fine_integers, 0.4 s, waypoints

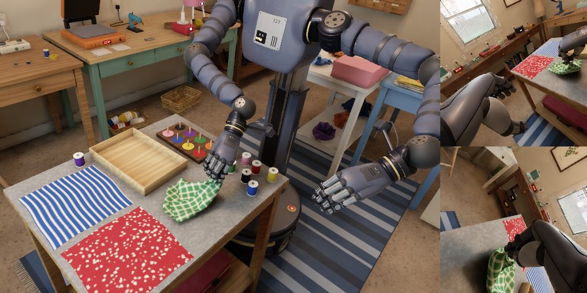R 574 210 899, 31 -16 -94, 81 56 17, 0, tips 14 45 124, 26 49 125, 3 45 125, -12 47 122, -28 49 109. L 508 514 1001, 13 -34 -93, -89 37 -26, 63, tips 15 -8 124, 21 -85 126, 4 -85 125, -13 -85 122, -28 -88 109. Base. Camera 1101 669 1525, -61 -53 -59, -69 72 7
57350,21010,89922,13293,24502,112,0,1371,4492,12368,2570,4922,12534,338,4491,12458,-1244,4703,12183,-2753,4894,10931,50797,51357,100072,16260,-25377,5573,6252,1500,-787,12445,2123,-8532,12560,417,-8547,12527,-1258,-8549,12200,-2752,-8801,10945,0,0,0

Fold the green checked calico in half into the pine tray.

55173,22896,87268,13105,24392,-98,10,1780,6582,11431,1995,3592,11927,451,4010,12181,-1244,4698,12183,-2755,4843,10926,50798,51348,100074,16259,-25376,5577,6252,1505,-796,12448,2118,-8572,12552,422,-8575,12551,-1263,-8567,12201,-2713,-8745,10948,-1,0,-2
